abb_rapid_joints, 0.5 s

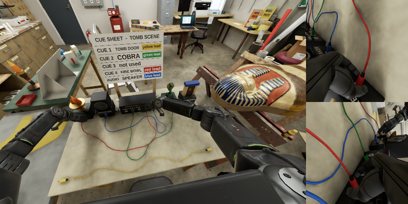R joints 54 22 -80 65 81 -32 -74, 594 -27 40, 49 0 -87, -8 100 -5, 15, tips 13 20 104, 13 59 105, 5 37 60, -9 34 55, -18 33 48. L joints 43 49 -52 53 91 -53 -121, 581 432 41, 50 31 -81, 5 92 38, 15, tips 13 -20 105, 13 -59 105, 5 -36 62, -8 -34 54, -18 -33 49. Torso joints 876. Base. Camera 131 -10 682, 64 -10 -76, -15 -99 0
T_ROB_R: MoveAbsJ [53.9,22.0,-79.8,65.4,81.4,-31.8,-74.2], vmax, fine, tool0;
T_ROB_R: g_MoveTo 15.2;
T_ROB_R: Set_thumb [13.0,20.3,104.2];
T_ROB_R: Set_index [12.7,58.9,105.3];
T_ROB_R: Set_middle [5.0,37.3,60.4];
T_ROB_R: Set_ring [-8.6,33.7,54.6];
T_ROB_R: Set_little [-18.1,33.2,48.5];
T_ROB_L: MoveAbsJ [43.1,48.8,-52.4,53.0,90.8,-52.7,-121.2], vmax, fine, tool0;
T_ROB_L: g_MoveTo 14.5;
T_ROB_L: Set_thumb [13.2,-20.3,104.7];
T_ROB_L: Set_index [12.8,-58.7,105.5];
T_ROB_L: Set_middle [5.0,-36.3,61.7];
T_ROB_L: Set_ring [-8.5,-34.1,54.0];
T_ROB_L: Set_little [-18.2,-33.1,48.5];
Set_torso [875.6];
Set_base [0.0,0.0,0.0];

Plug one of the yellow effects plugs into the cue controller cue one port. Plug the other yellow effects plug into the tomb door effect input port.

T_ROB_R: MoveAbsJ [52.7,33.3,-80.1,89.5,53.1,-34.9,-36.5], vmax, fine, tool0;
T_ROB_R: g_MoveTo 14.9;
T_ROB_R: Set_thumb [12.6,20.3,104.1];
T_ROB_R: Set_index [13.1,58.7,105.2];
T_ROB_R: Set_middle [5.1,37.2,61.9];
T_ROB_R: Set_ring [-8.7,34.0,54.5];
T_ROB_R: Set_little [-17.8,33.2,49.9];
T_ROB_L: MoveAbsJ [37.5,62.5,-54.7,75.9,87.9,-44.0,-98.1], vmax, fine, tool0;
T_ROB_L: g_MoveTo 14.0;
T_ROB_L: Set_thumb [13.0,-20.5,104.8];
T_ROB_L: Set_index [13.3,-58.3,105.2];
T_ROB_L: Set_middle [5.3,-36.3,61.4];
T_ROB_L: Set_ring [-8.5,-33.4,54.9];
T_ROB_L: Set_little [-18.1,-32.6,49.8];
Set_base [0.1,0.0,0.0];
